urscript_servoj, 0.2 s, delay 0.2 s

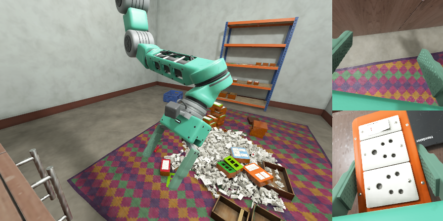R joints 35 -23 33 95 60 -85 155, 486 -415 918, 74 16 -65, 21 -98 1, 80. L joints -13 -12 15 82 69 -103 118, 339 12 725, -13 -58 -80, -97 23 -1, 104. Torso joints 333. Base. Camera 507 -173 975, -59 71 -39, 76 65 3
servoj([0.6163, -0.3940, 0.5759, 1.6562, 1.0555, -1.4762, 2.7125]) # right
rq_move(59) # right
servoj([-0.2230, -0.2157, 0.2584, 1.4228, 1.1963, -1.7904, 2.0521]) # left
rq_move(0) # left
set_torso([0.333])
set_base([0.000, 0.000, 0.0000])

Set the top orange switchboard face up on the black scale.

servoj([0.5602, -0.0452, 0.5165, 1.3001, 1.0191, -1.3787, 2.6585]) # right
rq_move(102) # right
servoj([-0.2230, -0.2139, 0.2582, 1.4212, 1.1970, -1.7911, 2.0521]) # left
set_base([0.000, 0.000, -0.0001])
